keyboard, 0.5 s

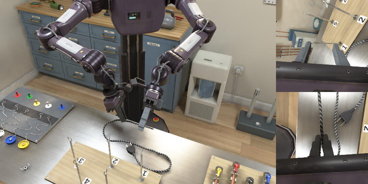R -66 751 788, 33 93 -18, -27 -9 -96, 6. L 11 649 642, -34 52 -78, -3 83 56, 50. Camera 841, 0 61 79, 100 0 0

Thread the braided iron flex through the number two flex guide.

R> a91 r44 s44 k6 e4 x6
